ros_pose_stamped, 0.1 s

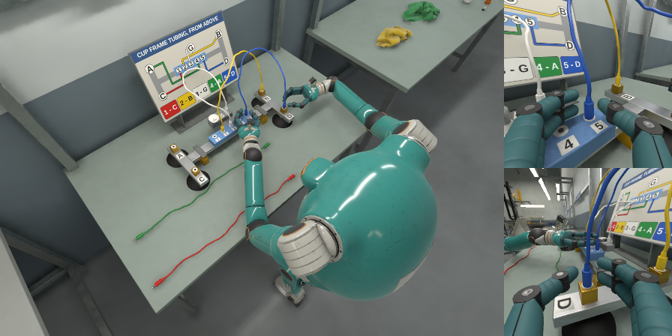R 534 -282 117, 28 96 -4, 96 -28 2, 25, tips 0 -22 145, 12 20 147, -12 20 146. L 606 -93 116, 81 -58 -3, -58 -81 -5, 25, tips 0 22 145, 12 -20 147, -12 -20 146. Base. Camera -39 473 1040, 39 -36 -85, -67 -74 1
right_pose: {position: {x: 0.5340, y: -0.2819, z: 0.1167}, orientation: {x: -0.571, y: -0.438, z: -0.560, w: 0.411}}
right_gripper: {position: 0.0247}
right_thumb: {thumb_x: 0.0000, thumb_y: -0.0215, thumb_z: 0.1452}
right_index: {index_x: 0.0115, index_y: 0.0203, index_z: 0.1470}
right_middle: {middle_x: -0.0115, middle_y: 0.0202, middle_z: 0.1463}
left_pose: {position: {x: 0.6056, y: -0.0935, z: 0.1160}, orientation: {x: 0.678, y: -0.237, z: 0.668, w: 0.194}}
left_gripper: {position: 0.0246}
left_thumb: {thumb_x: 0.0000, thumb_y: 0.0215, thumb_z: 0.1453}
left_index: {index_x: 0.0115, index_y: -0.0202, index_z: 0.1466}
left_middle: {middle_x: -0.0115, middle_y: -0.0201, middle_z: 0.1464}
base: {forward: 0.0000, left: 0.0000, turn_left: 0.000}

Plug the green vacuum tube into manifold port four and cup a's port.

right_pose: {position: {x: 0.5253, y: -0.3078, z: 0.1266}, orientation: {x: -0.574, y: -0.438, z: -0.557, w: 0.410}}
right_gripper: {position: 0.0250}
right_thumb: {thumb_x: 0.0000, thumb_y: -0.0213, thumb_z: 0.1452}
right_index: {index_x: 0.0115, index_y: 0.0202, index_z: 0.1470}
right_middle: {middle_x: -0.0115, middle_y: 0.0210, middle_z: 0.1462}
left_pose: {position: {x: 0.5829, y: -0.0783, z: 0.1249}, orientation: {x: 0.681, y: -0.239, z: 0.665, w: 0.193}}
left_gripper: {position: 0.0238}
left_thumb: {thumb_x: 0.0000, thumb_y: 0.0214, thumb_z: 0.1452}
left_index: {index_x: 0.0115, index_y: -0.0197, index_z: 0.1466}
left_middle: {middle_x: -0.0115, middle_y: -0.0201, middle_z: 0.1460}
base: {forward: -0.0001, left: 0.0000, turn_left: 0.000}
